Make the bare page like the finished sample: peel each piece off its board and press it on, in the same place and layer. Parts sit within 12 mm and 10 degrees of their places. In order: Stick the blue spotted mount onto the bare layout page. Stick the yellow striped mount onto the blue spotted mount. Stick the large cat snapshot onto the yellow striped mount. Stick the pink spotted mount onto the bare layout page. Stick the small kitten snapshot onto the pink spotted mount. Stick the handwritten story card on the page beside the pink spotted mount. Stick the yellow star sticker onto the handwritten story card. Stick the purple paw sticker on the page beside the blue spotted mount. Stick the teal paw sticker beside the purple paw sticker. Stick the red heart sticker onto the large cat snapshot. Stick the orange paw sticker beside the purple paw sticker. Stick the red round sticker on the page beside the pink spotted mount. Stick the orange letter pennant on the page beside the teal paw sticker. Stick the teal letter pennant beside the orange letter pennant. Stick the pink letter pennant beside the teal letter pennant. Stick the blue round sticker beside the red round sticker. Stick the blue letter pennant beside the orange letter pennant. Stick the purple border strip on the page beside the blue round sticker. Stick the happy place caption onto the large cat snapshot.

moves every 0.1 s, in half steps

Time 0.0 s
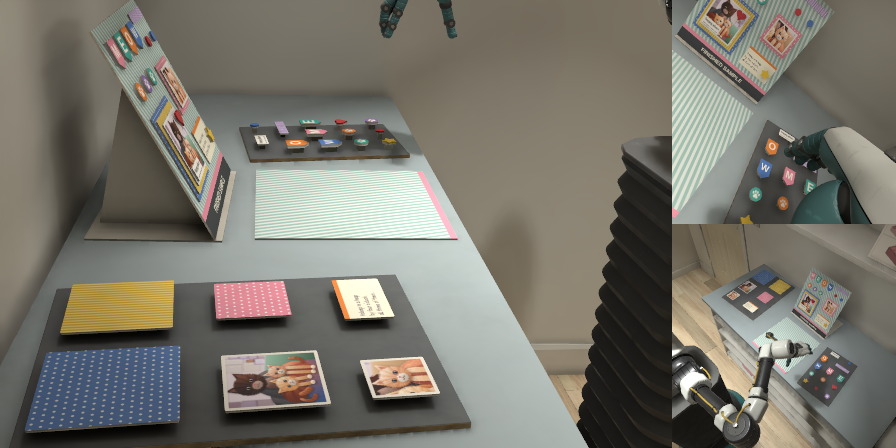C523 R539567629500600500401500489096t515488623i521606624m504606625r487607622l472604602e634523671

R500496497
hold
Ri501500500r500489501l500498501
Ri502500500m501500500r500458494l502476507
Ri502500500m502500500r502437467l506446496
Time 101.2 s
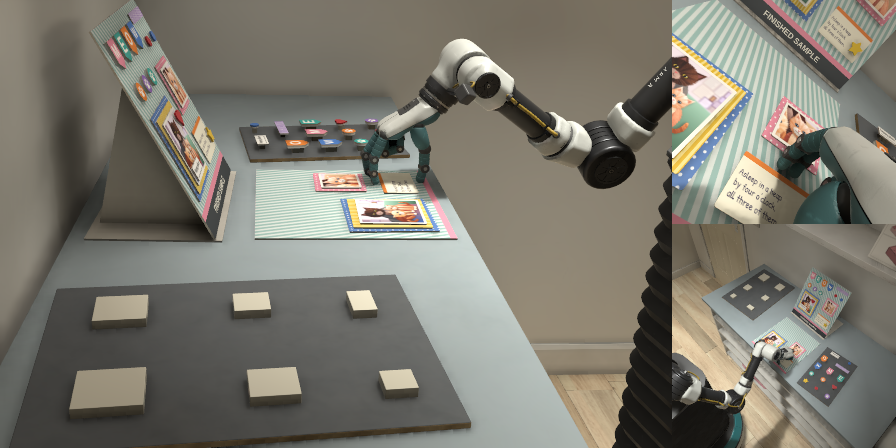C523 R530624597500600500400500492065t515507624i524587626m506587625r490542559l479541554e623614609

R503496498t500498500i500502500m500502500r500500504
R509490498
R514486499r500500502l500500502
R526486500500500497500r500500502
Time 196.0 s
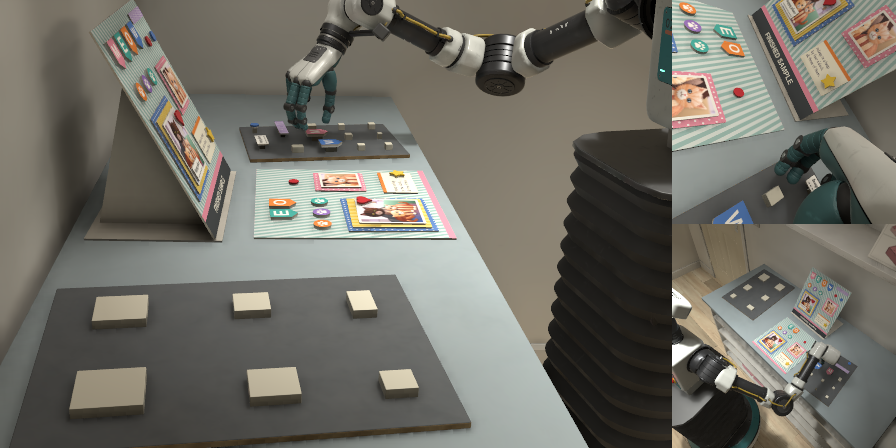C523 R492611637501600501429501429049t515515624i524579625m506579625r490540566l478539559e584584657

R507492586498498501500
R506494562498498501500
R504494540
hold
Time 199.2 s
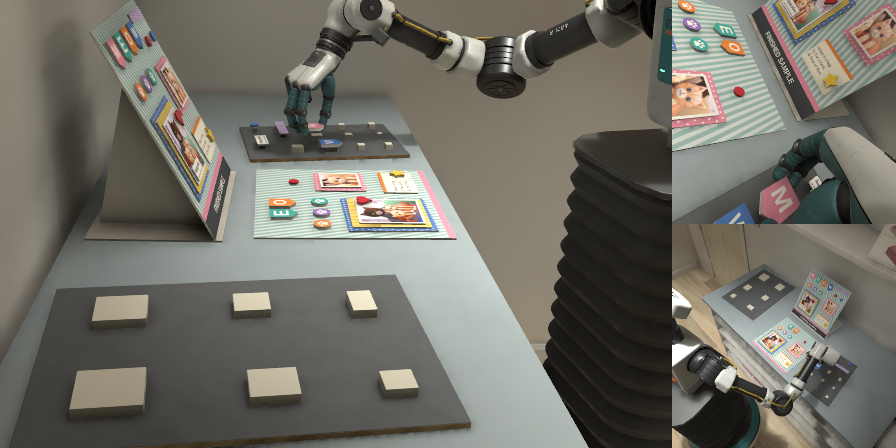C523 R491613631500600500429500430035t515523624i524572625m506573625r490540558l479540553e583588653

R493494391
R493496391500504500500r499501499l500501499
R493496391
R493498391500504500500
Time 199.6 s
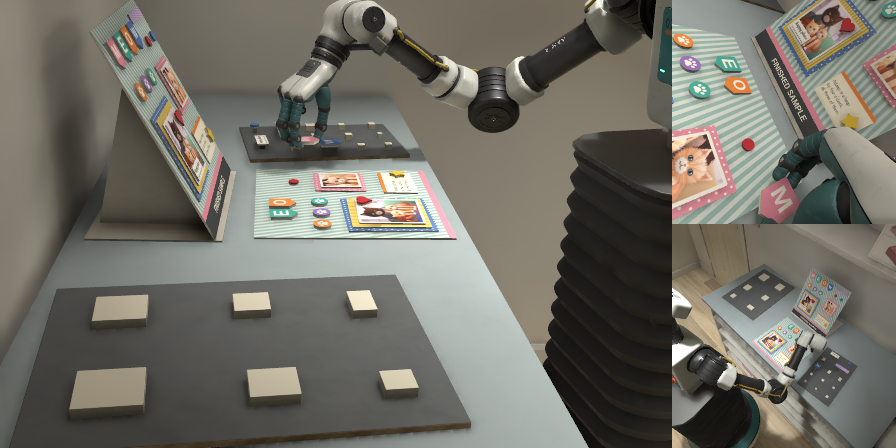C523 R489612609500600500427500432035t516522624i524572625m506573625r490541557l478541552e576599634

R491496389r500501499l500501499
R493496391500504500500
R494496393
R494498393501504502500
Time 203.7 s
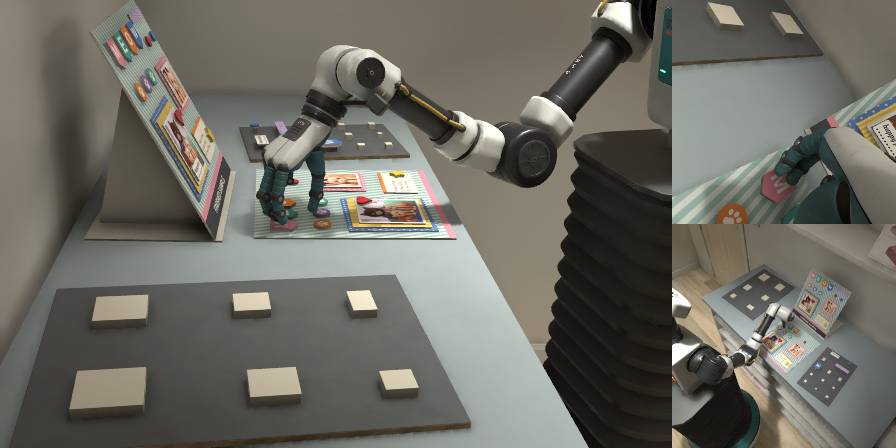C523 R488621547503600503422504437047t515516624i524578625m506578626r490541563l478540558e576603570

R511508507502500499500r500500502
R506514501r500500502l501500501
hold
R504508499r500499501
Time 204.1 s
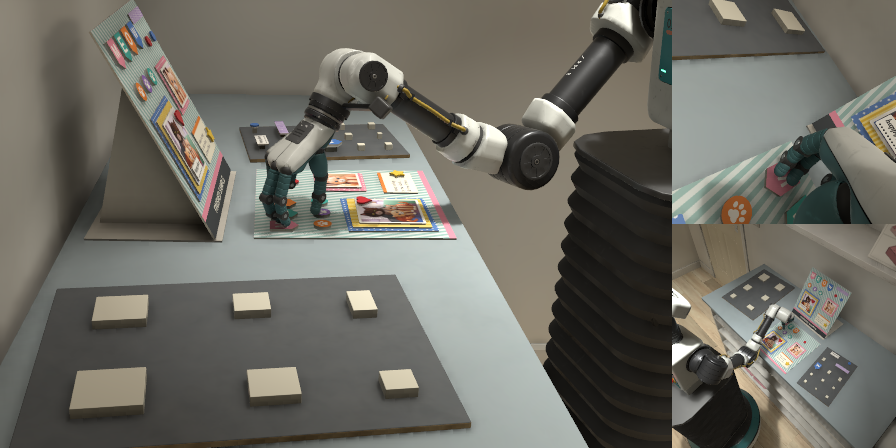C523 R489622547503600503422504438046t515516624i524577625m506577625r490541565l479540559e577604570

Rr500499501l500499501
Rm500501500
R503504500
R504490499
R502474503t500505500i500496500m500496500
R494460528502508499500i500495500
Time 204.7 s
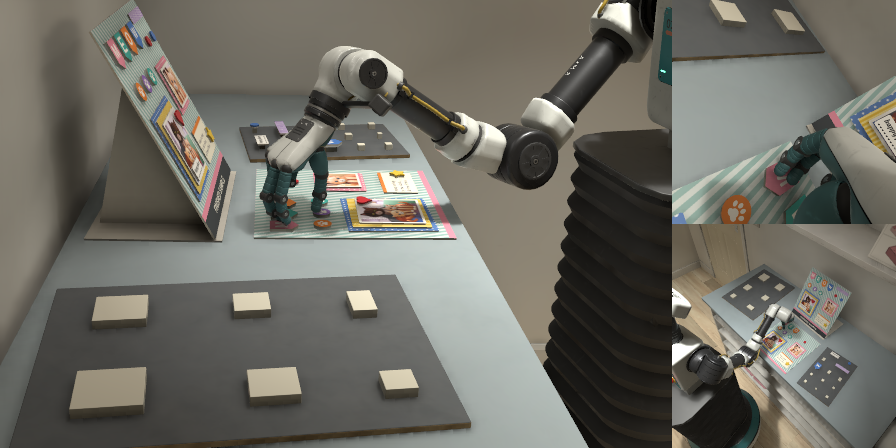C523 R489621548504600503422505438045t515517624i524577625m506577625r490540566l479539560e576604570

R488458558500516500500t500505500i500495500m500495500
R483468585500522503500t500504500i500495500m500495500
R478478604500526503500t500504500i500495500m500496500
R477486610500528500500t500501500i500499500m501500500
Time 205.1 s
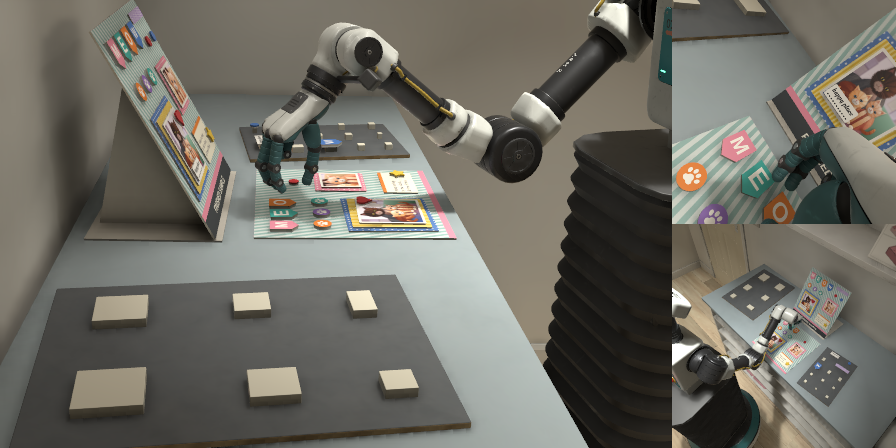C523 R485614564503600502414504450032t515523624i524570625m506570625r490540566l479539560e572604581

R476490608500528500500t500505499i500498500m500498500r500500499l500500499
R476492608501526502500t500500499i499500500m500501500r500501500l501500500
R476492608500526503500t500504499i500497499m500498499r500500499l500500499
R476490608500528503500t500507499i500496499m500496499r500500497l501500498
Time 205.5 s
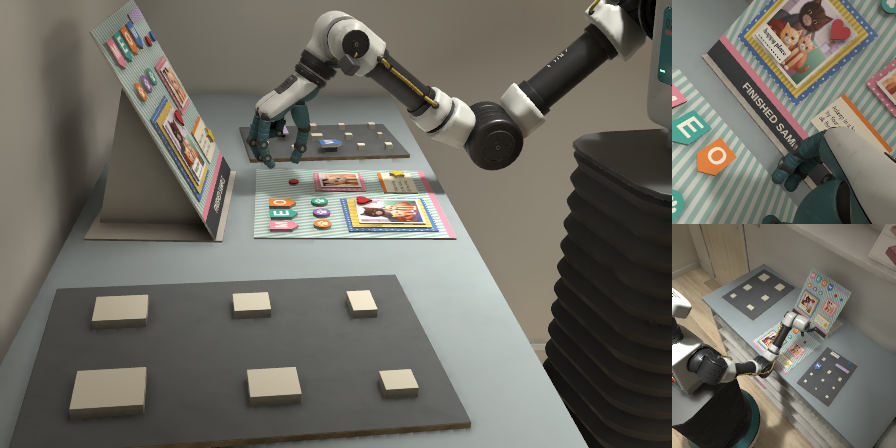C523 R480613585503600502406504465029t515525624i523569625m506570625r490540566l479539559e569603599

R476490608501528502500l501500497
R475490610501528502500r500500497
R476492608500528503500t500494501i500503501m500502501r500500502l500500502
R476492608500528503500i500503501r500500502
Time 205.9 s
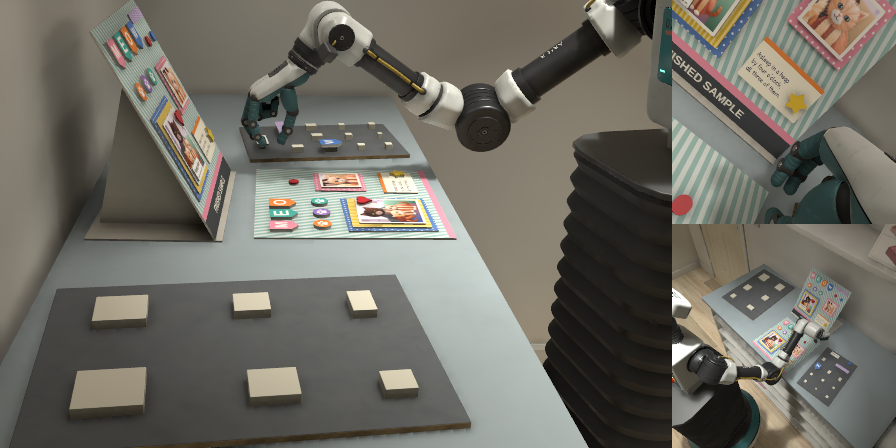C523 R474612611502600501401502487020t515531623i524566625m506566624r490540563l479539557e567600614

R477492610501528502500r500500502l500500502
R476490608501528502500r500500502l500500501
R476490608500528503500
R478490607500528503500
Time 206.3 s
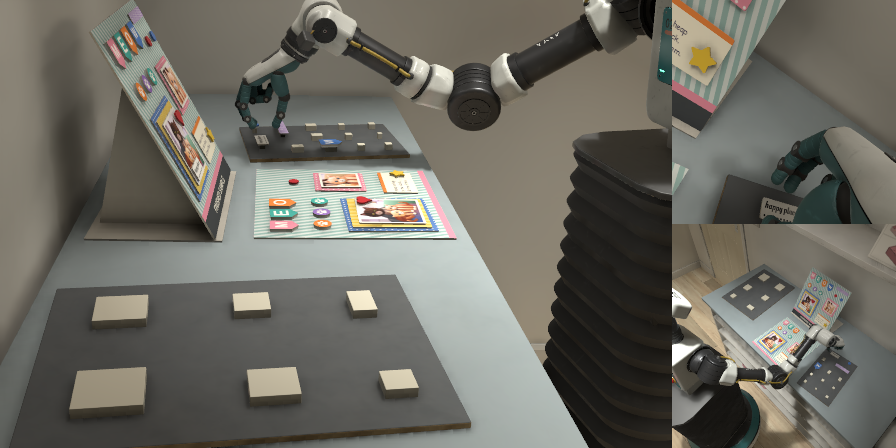C523 R468611634502600500400502508028t515525624i524568625m506568625r490540566l479539559e565593625

R476492608501528502500
R479492599502524503500
R482492586502522503500
R488492566501518502500
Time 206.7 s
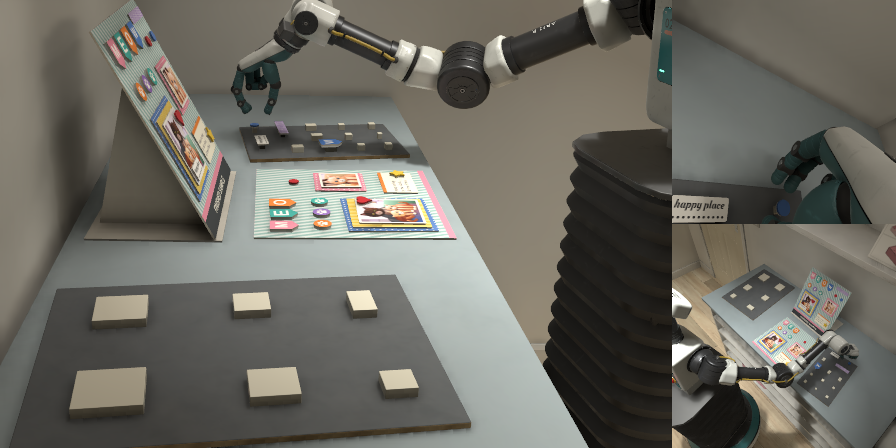C523 R463610655500600500403501526028t515525624i524568625m506568625r490540566l479539560e561584630

R492492542501512502500
R498494520
R501496504
hold
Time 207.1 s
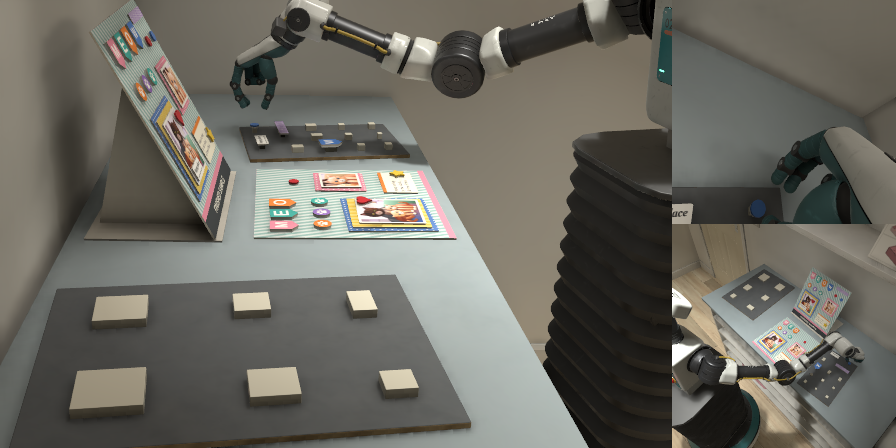C523 R461610661500600500405500531028t515525624i524568625m506568625r490540566l479539560e559580630

hold
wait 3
R505494496
hold
hold
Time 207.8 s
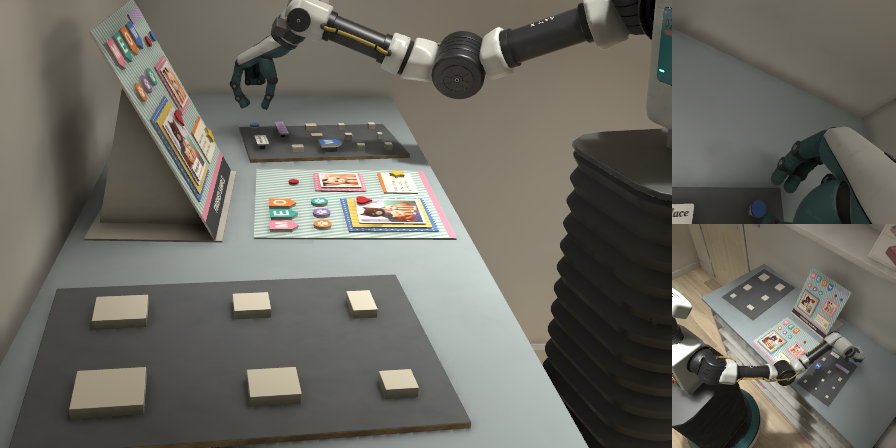C523 R462610661500600500405500531028t515525624i524568625m506568625r490540566l479539560e559581630

hold
R503508500
R504520502
R506534501
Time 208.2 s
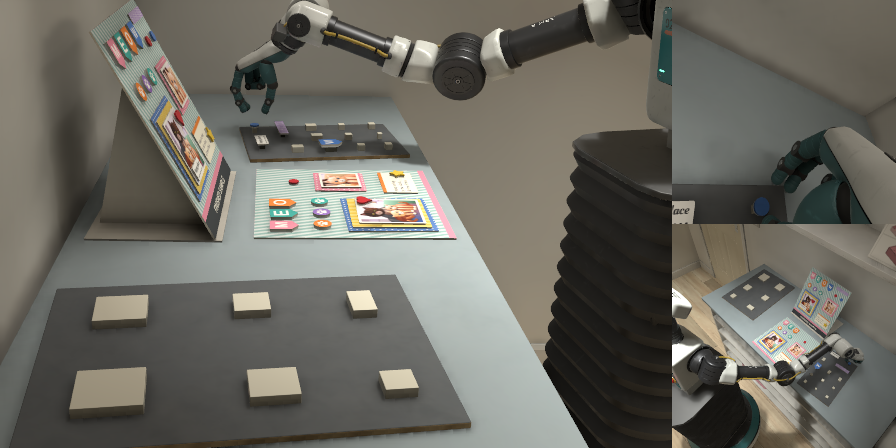C523 R462613662500600500405500531028t515525624i524568625m506568625r490540566l479539560e560581630

R504540499
R503538498t500504500i500498500m500498500r500500499l500500499
R503526498t500502500r500501500l500501500
R504510499500502500500t500503500r500500499
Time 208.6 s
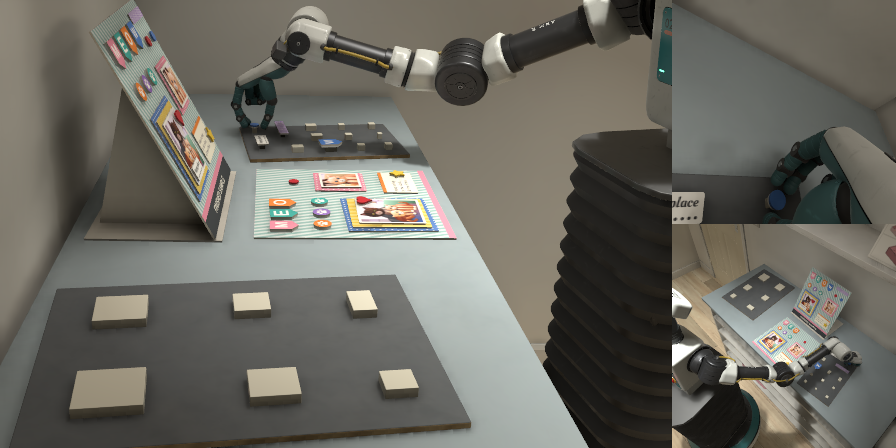C523 R462620662500600500405500531024t515527624i524567625m506567625r490540566l479539559e561583629

Rt500499500m500501500r499500500
Rt500500501m500500501
Rt500504500i500495500m500494500l500499500
Rt500507500m500490500
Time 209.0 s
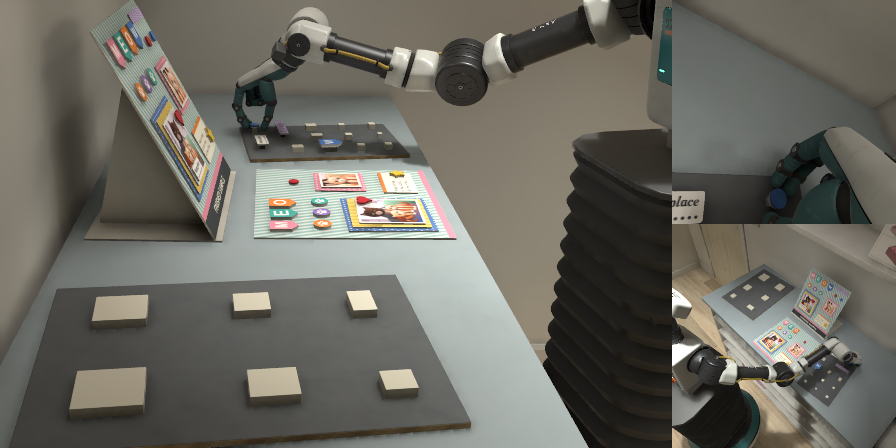C523 R462621662500600500405500532019t515529624i524564625m506564626r490540566l478539560e561584629

Rt500505500i500495500m500494500
Rt500504500i500495500m500496500
R503496498t499500500i500499500m500498499
Rt500504498i499498499m500496498l501500499
Rt501509497i499496498m500495498r501500497l501500497
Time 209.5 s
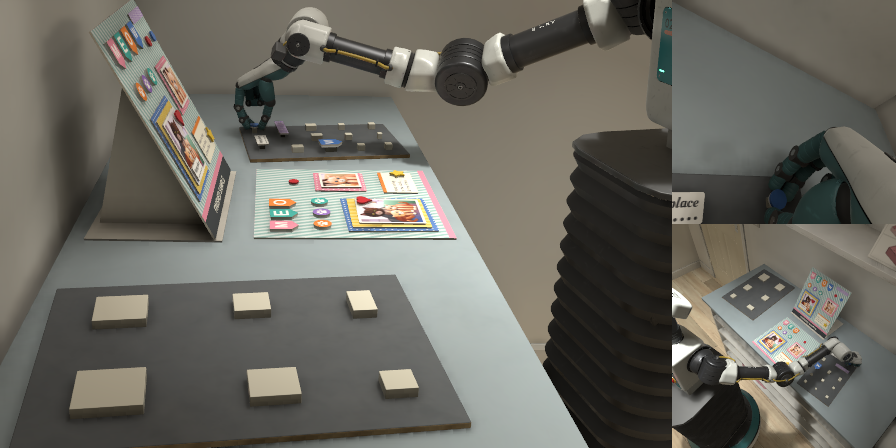C523 R462621662500600500405500532013t515533624i524561626m506559625r490540566l479539559e561584629

Rt501507498i499497499m500496499
R503494498t500505499i500498499m500497499r500500497l501500497
R504482499r500500497l501500497
R505468496r500500497
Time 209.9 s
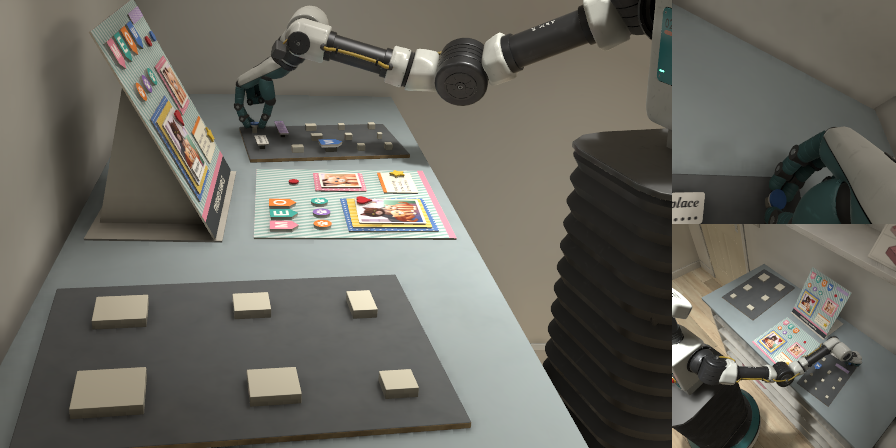C523 R462620661500600500405500532012t515533624i524561625m507559626r490540562l479539556e561583629

R511458476r500501498l500501498
R521460450500502500500
R531472424500504500500
R537482409500506500500t501506498r499501499l500501499
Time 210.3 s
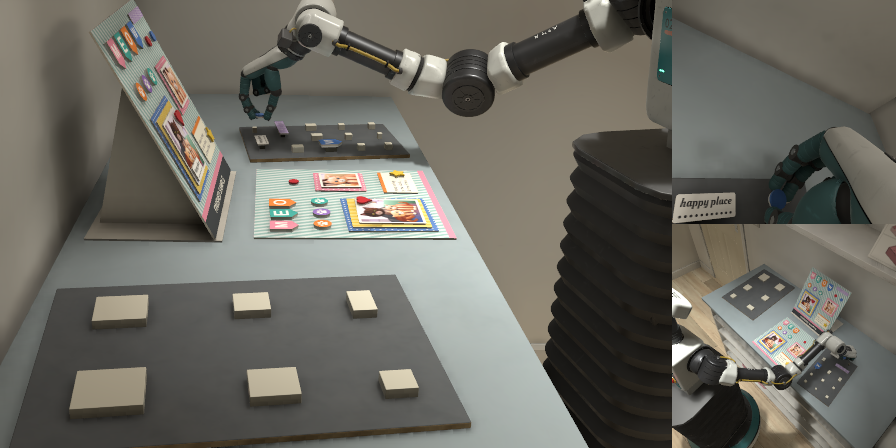C523 R466613650500600500406500534012t515533624i524561625m507559626r490540560l479540554e564589629

R538490400500506500500t501507498i499497499r500501498
R538492400499506498500t501508498m499496498l500501499
R540496399499506498500t501507498r500501498l500501498
R540498399499506498500
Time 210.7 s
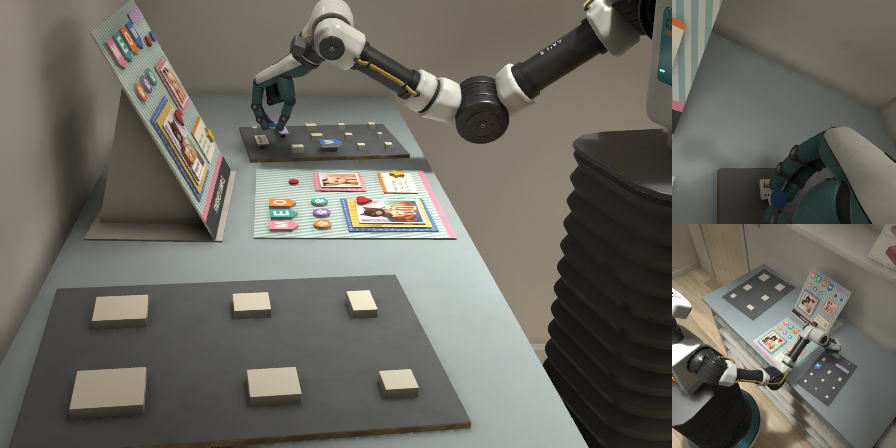C523 R474612629500600500408500538011t516534624i523561625m506558625r490542557l478541552e569599620

R539498398500506500500r499501498
R538496400500506500500
R535496409499506498500
R529496424499504498500
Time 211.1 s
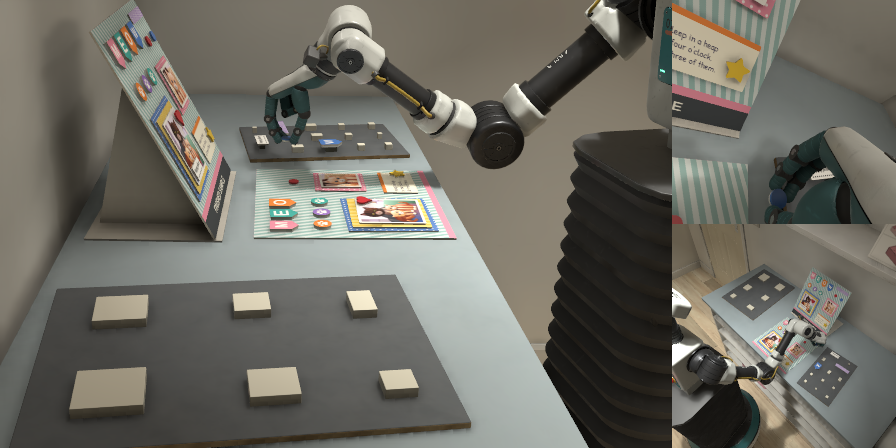C523 R481612610500600500409500542011t516534624i523561625m506558625r490542556l478542551e572606605

R522498441500504500500
R517498461
R509496480
hold
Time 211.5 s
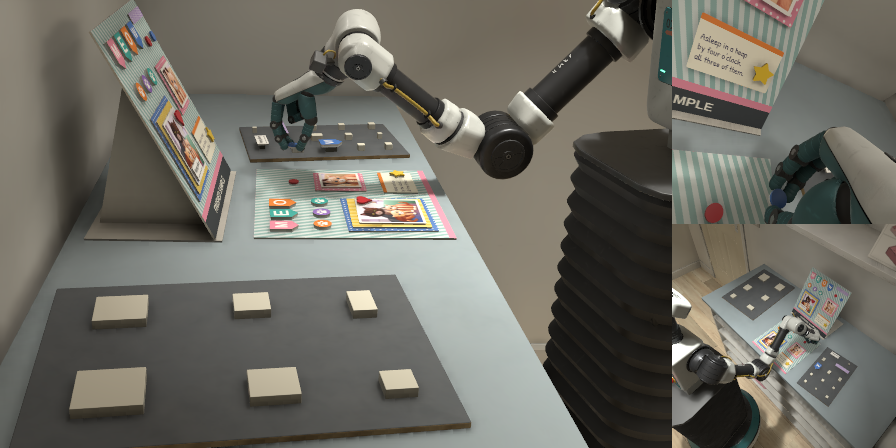C523 R484612603500600500410500543011t516534624i523561625m506558625r490542556l478542551e574608596

hold
hold
hold
R503508498t499507498i500496499r500501500
R504522499
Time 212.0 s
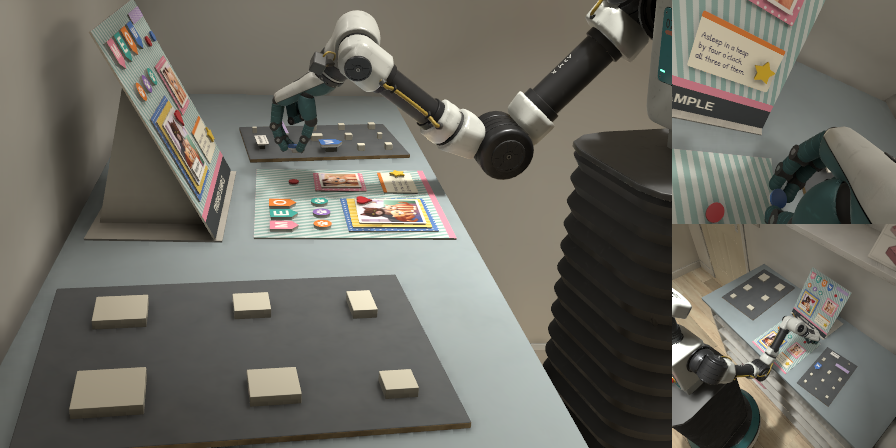C523 R484614603500600500410500543011t515534624i524561625m506558625r490543556l478542551e574608596

R504536499
R503542500
R502538499
R503528498502500499500t501505499i499497500m500497499
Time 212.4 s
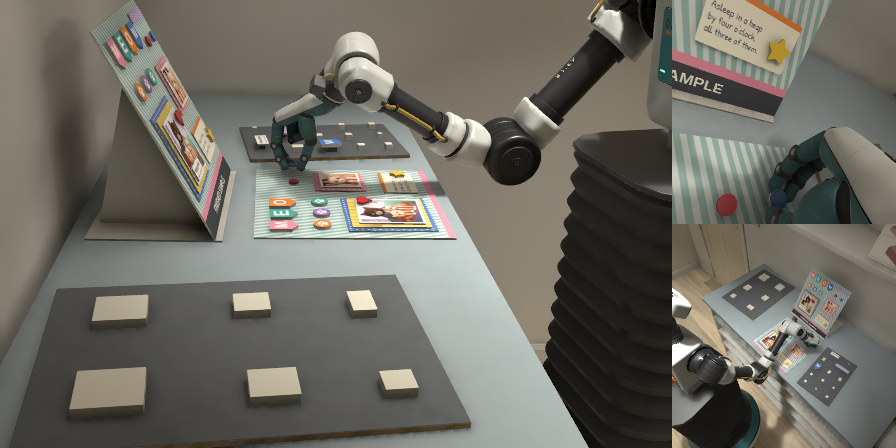C523 R484623603500600500410500543011t515534624i524561625m506558625r490543556l478542551e577611597

R503512498t500502500i500499500m500499500
Rt500499500i500501500m500501500
Rt500497500i500503500m500503500
Ri500503500
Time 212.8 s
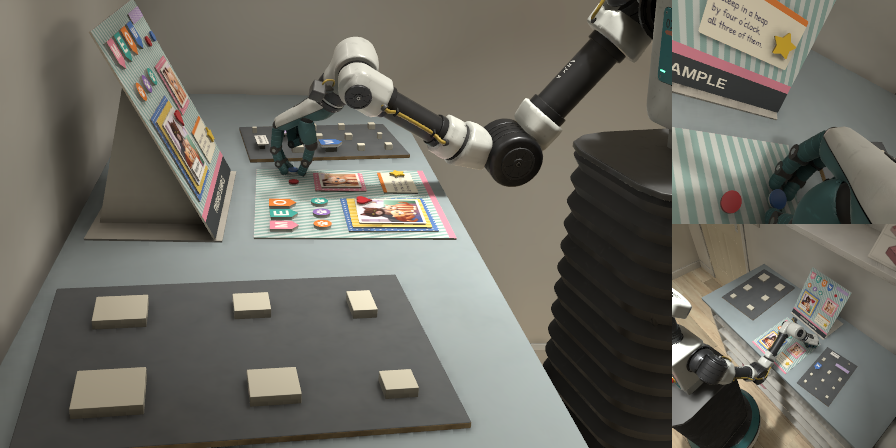C523 R484624603500600500410500543015t515531624i524563625m506561625r490543556l478542551e578611597

Rm500502500
Rm500503500r500500503l500499503
Rt500499500r500500504
Rt500497500i500502500m500504500r500499504l501498506
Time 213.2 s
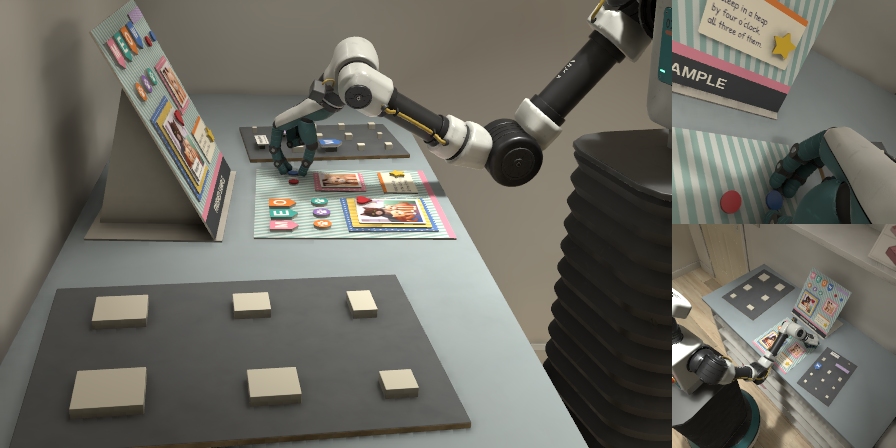C523 R484624603500600500410500543019t515530624i524564625m506564625r490543560l478541554e578611597

R500490500r500497504
R497482502r500497504l500500503
R486482508r500498503l500500502
R479488512r500500502
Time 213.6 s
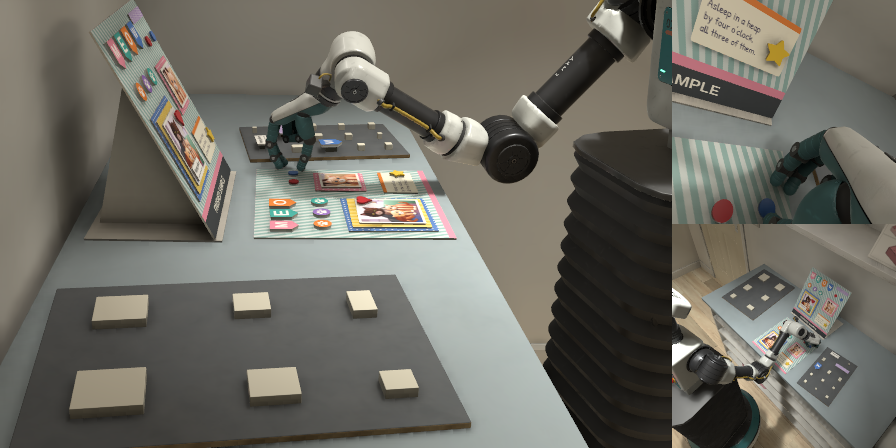C523 R482622604500600501410500543023t514528624i524566625m506566625r490540564l478540558e576610597

R479494512r500500502
R485500507l501500501
R492508503r500500501
R500512500
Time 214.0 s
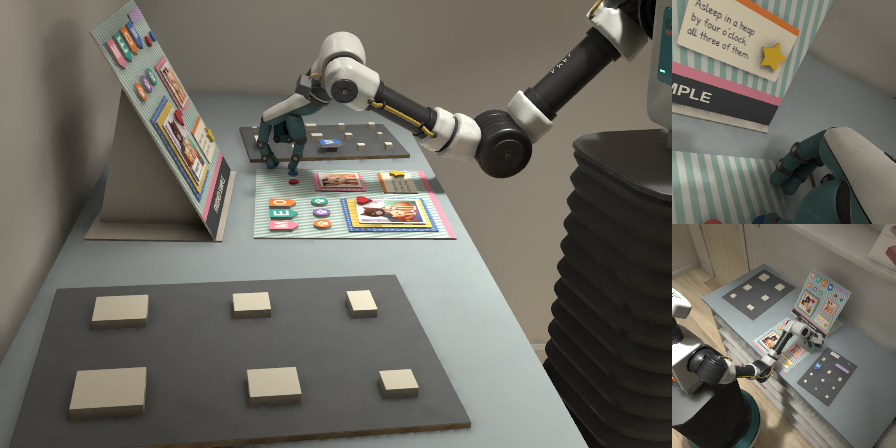C523 R479623606500600500410500543024t514527624i524566625m506566625r490540566l479539559e574608598

R503508500
hold
Rt501499501
hold
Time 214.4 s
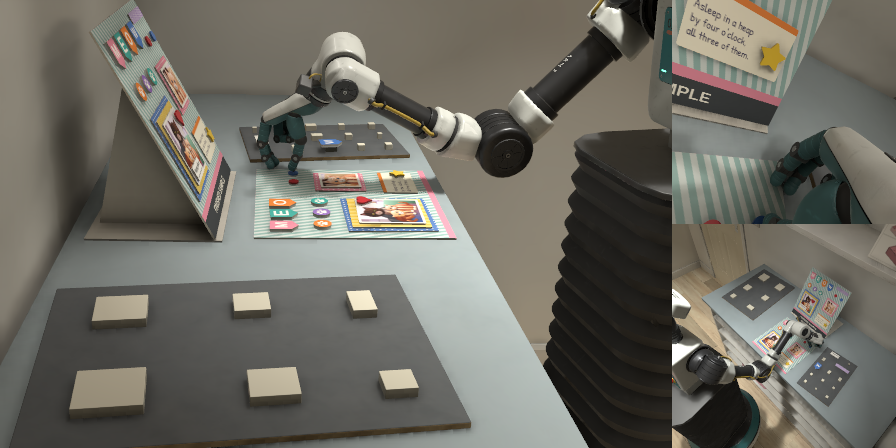C523 R479622606500600500410500543024t515527624i524566625m506566625r490540566l479539559e574608599

R503506498
R503496498
R506482501t501494500i500506500m500506500
R514462514t501485500i500512500m500512500
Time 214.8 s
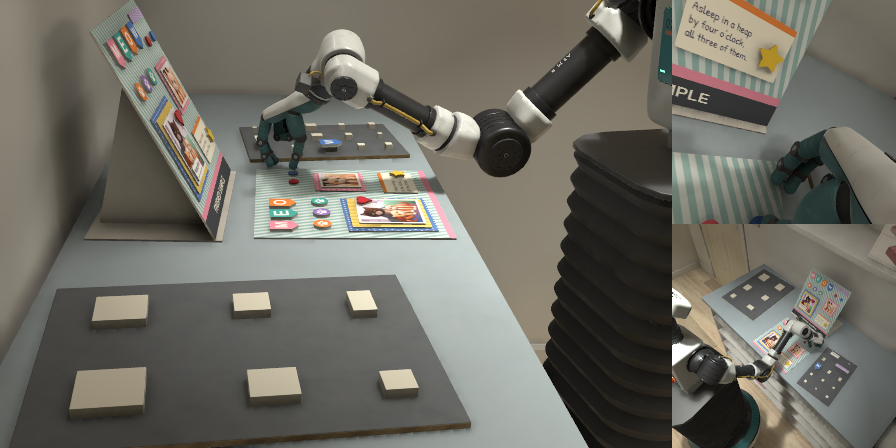C523 R479622606501600500410501543027t515526625i524567625m506568625r490540566l479539559e573607599

R528450532500498503500t500488500
R542456553498496501500t499494500
R553466573500496500500
R557474582500496500500
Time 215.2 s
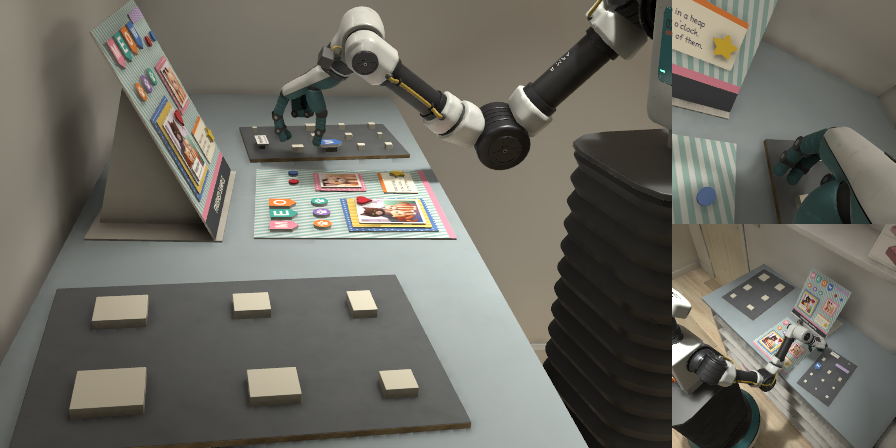C523 R488613619500600500409500541048t515515625i524578625m506578625r490540566l479539559e576608612

R558480579500494500500
R553484573
R547484562500496500500
R535488544
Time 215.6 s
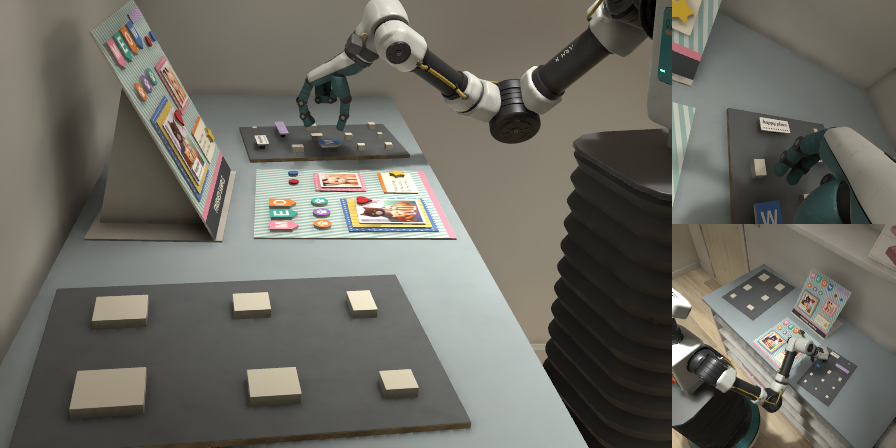C523 R498610634500600500408500538048t515515625i524578625m506578625r490540566l479539559e587604639

R524490530
R511494514
hold
hold
hold
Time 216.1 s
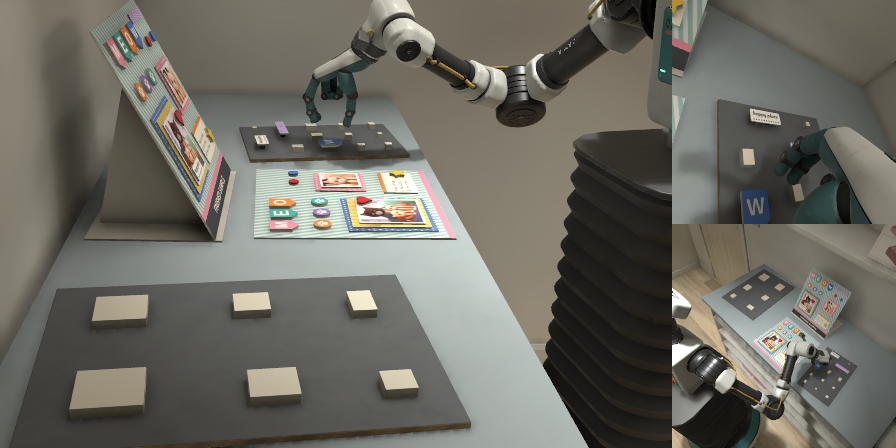C523 R500610637500600500408500538048t515515625i524578625m506578625r490540566l479539559e592599649

hold
hold
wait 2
R502508499
R502520499502498499500
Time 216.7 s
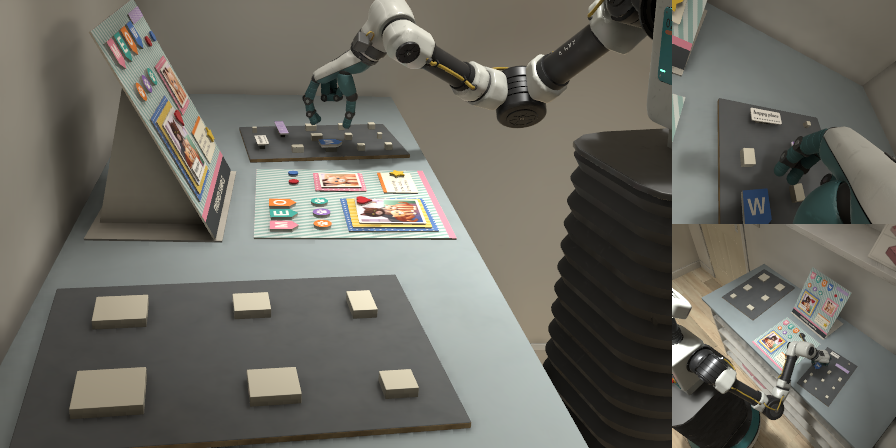C523 R500612637500600500407500538048t515515625i524578625m506578625r490540566l479539559e592599649

R503534498
R503542498500500500500t500502500i499498500m500498500
R503540498
R503528500i500499500
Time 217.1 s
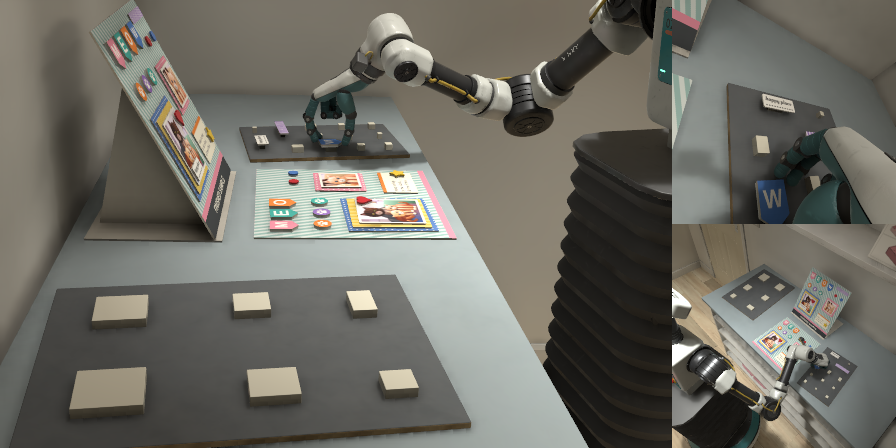C523 R500619637501600500407500538045t515516625i523576625m506577625r490540566l479539559e595603646

hold
R503502498
hold
Rt500506500i500495500m500495500
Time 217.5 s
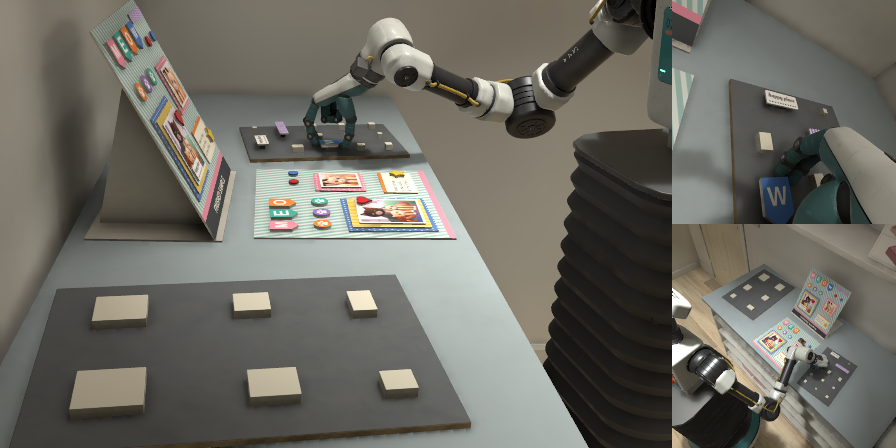C523 R500621637500600500407500538044t515517625i524576625m506576625r490540566l479539559e596604646

hold
Rt500506500i500495500m500495500
R502496499t500501500i500498500m500499500
Rt500506498i499497499m500498499r500501499l500500499
Rt501508498i499496499m500498499r500500497l500500497
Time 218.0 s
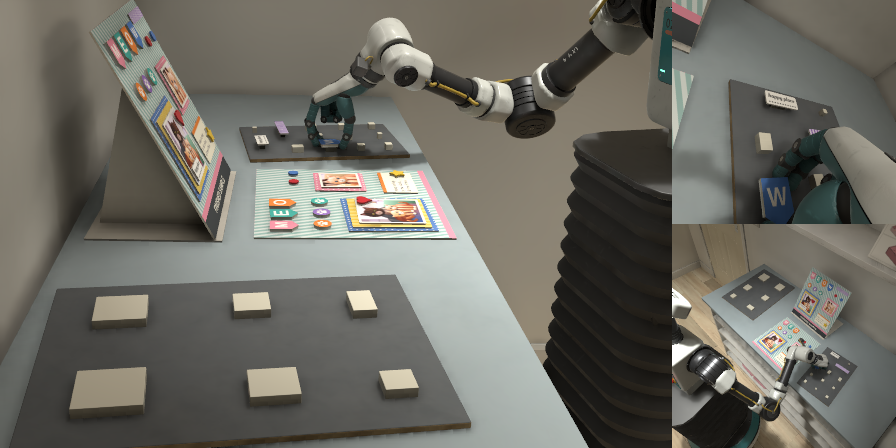C523 R500621637500600500407500538036t515521625i524574626m506571625r490540566l479539559e596604646

R502488499t500505499i499497499m500499499
R502474499i499496499r500500497l500500497
R496464485t501505499r500500497
R491460463500502500500l501501498
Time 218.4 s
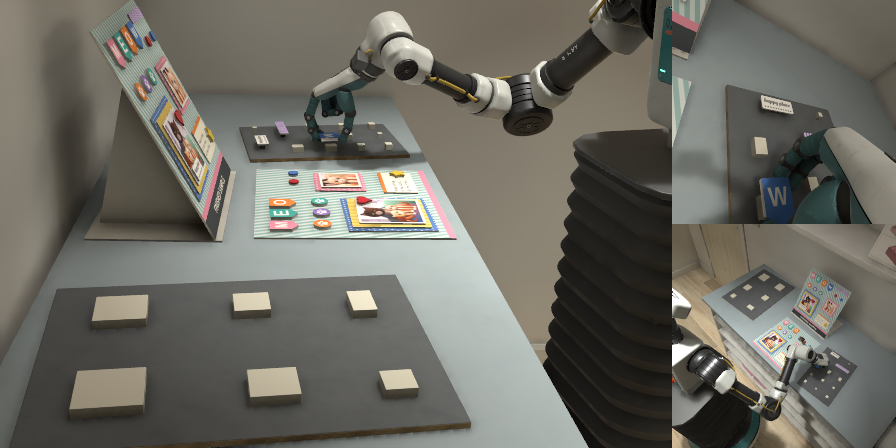C523 R500618636500600500407500538035t515522624i524574625m506571625r490540562l478540556e594603646

R481466438500504500500i500496500r500501498l501501498
R474478416500504500500
R468488402500506500500t500505499m500498500r500501499
R468492398502506499500r500501499l500500499
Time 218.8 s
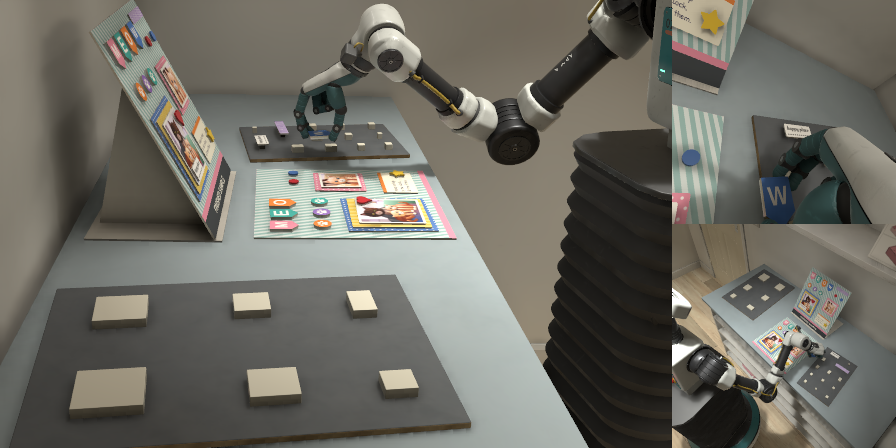C523 R495613620500600500409500541035t515522624i524574626m506571625r490541560l479541554e582610620

R469494397502506499500m500499500
R470496398500506500500
R470496401501506502500
R468496402501506502500
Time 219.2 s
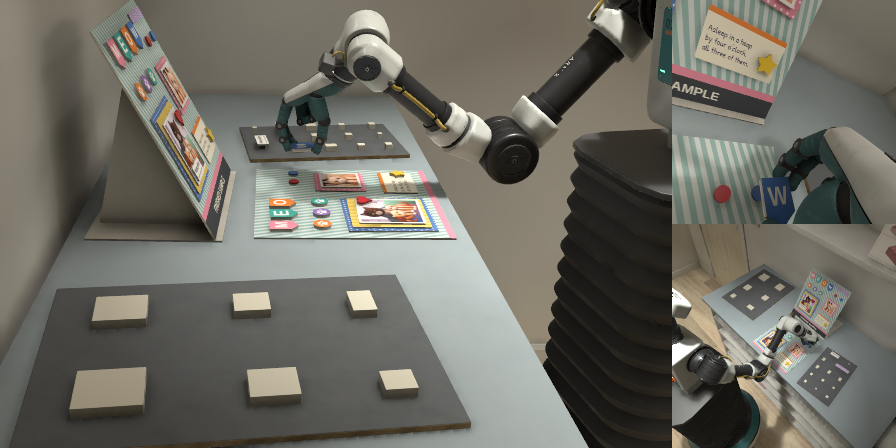C523 R488613599501600500411501545035t515522624i524574626m506571625r490541559l479541553e575609592

R472496407500506500500
R474498416
R481498434500504503500
R486496450
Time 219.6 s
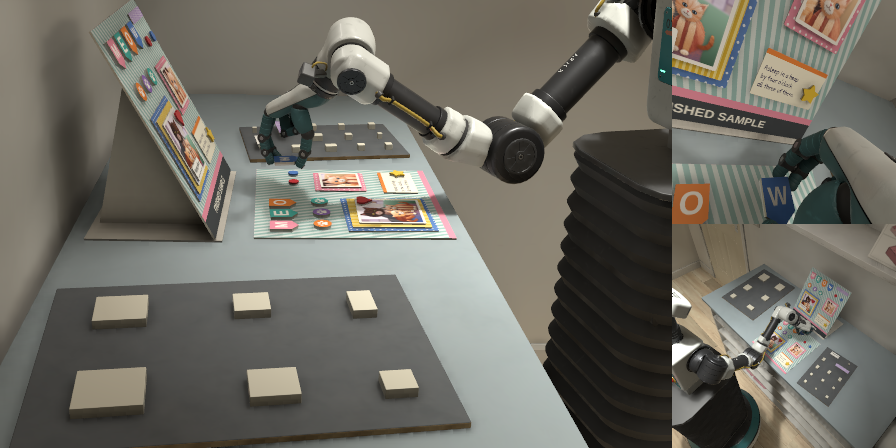C523 R482613582501600500412500548035t515522624i524574626m506571625r490541559l479541553e573603576

R492496471
hold
R502498499500502500500
hold
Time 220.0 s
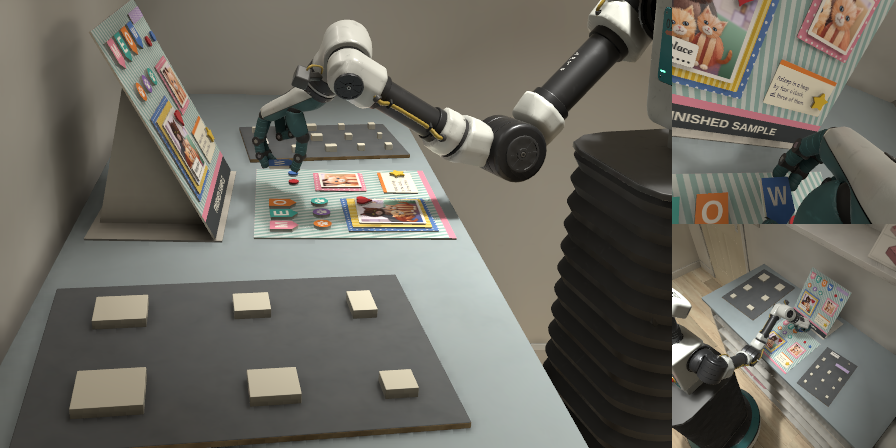C523 R481613578500600500413500549035t515522624i524574626m506571625r490541559l479541553e572602573

R503496498500500500500
R503502498500500500500
R504512499500502500500
R504526499500504500500
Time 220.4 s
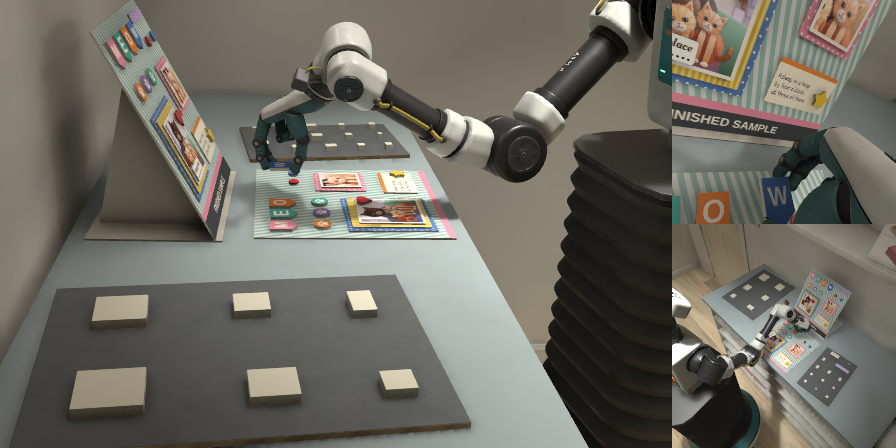C523 R481614578500600500413500550035t515522624i524574626m506571625r490541559l479541553e573602573

R503538500500504500500
R502540499500504500500
R503534500
R503520498t501502500i500498500
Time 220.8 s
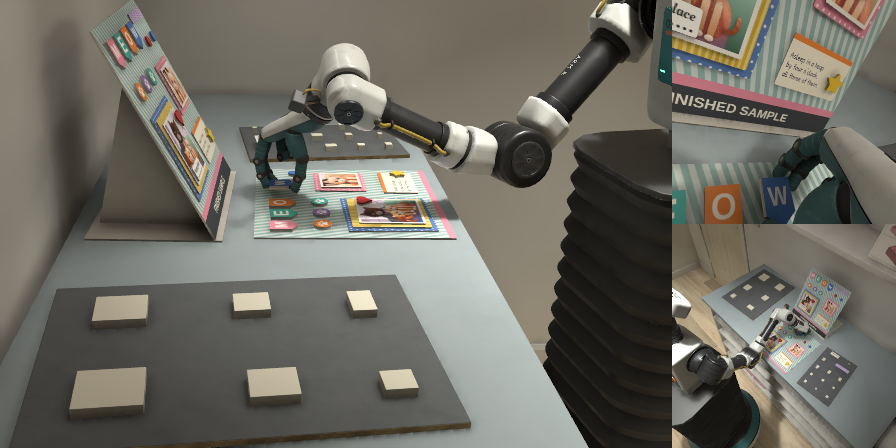C523 R481622578501600500414500552035t515522624i524574626m506571625r490541559l479541553e575605574

Rt501500500i500499500m500499500
R503498498t500498500i500502500m500502500
Rt500497500i500503500m500504500
hold
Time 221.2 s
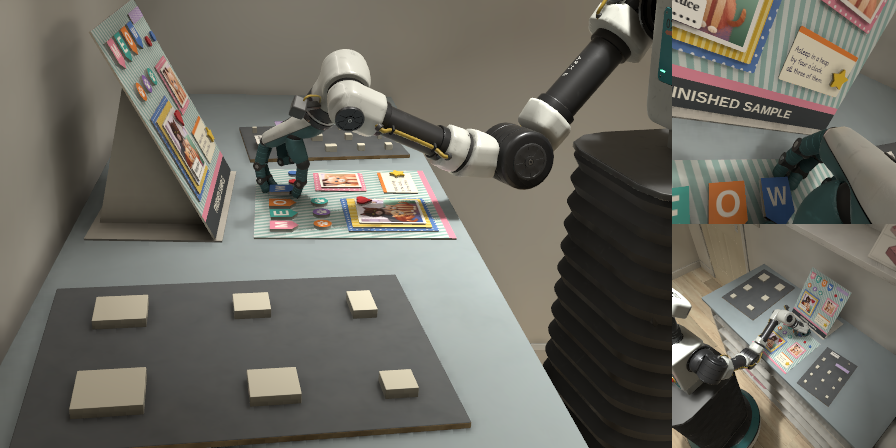C523 R481624578500600500414500552039t515520624i524576626m506573625r490541559l479541553e576605574

hold
R500492500t500497500i500502500m500503500r500500502l500500502
R497484502
R487480510l500499502
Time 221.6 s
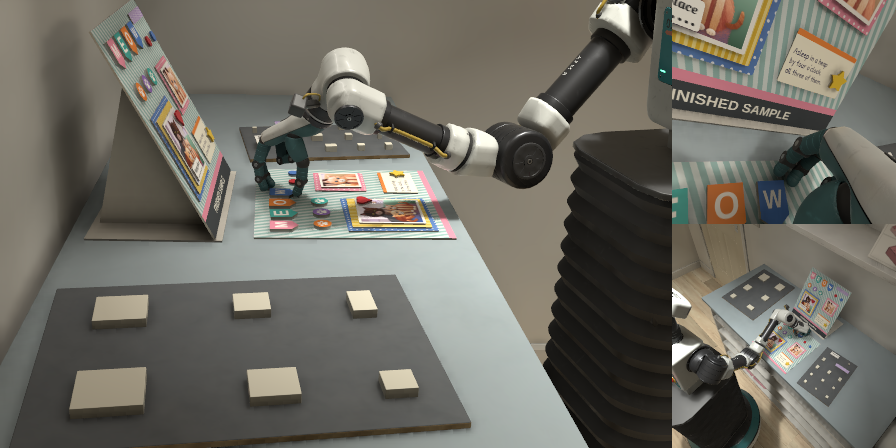C523 R481623578501600500414500552045t515517624i524578626m506576625r490541561l478540555e575605574

R475486520m500501500r500500502l501499503
R470492524l501499503
R477500519r500500502
R486504511r500500502l500500502
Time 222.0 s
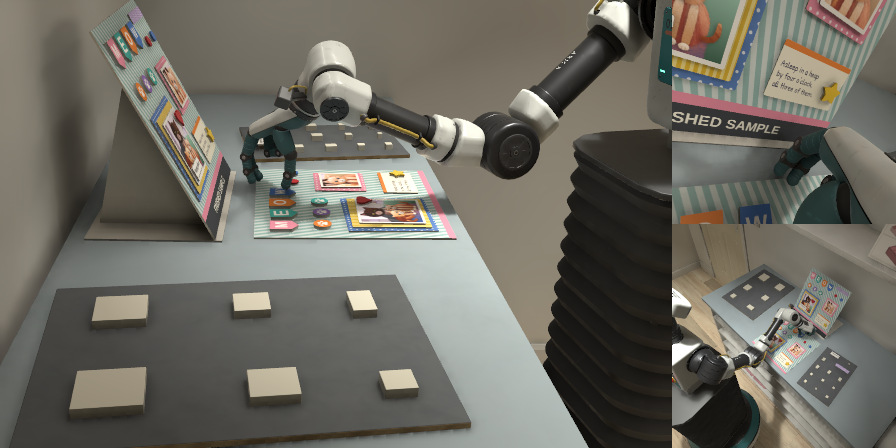C523 R475622582501600500414501552047t515516624i524578626m506577625r490541563l479539558e570602578

R497510502
R502510499r500500502
Rl500500501
Rr500499501
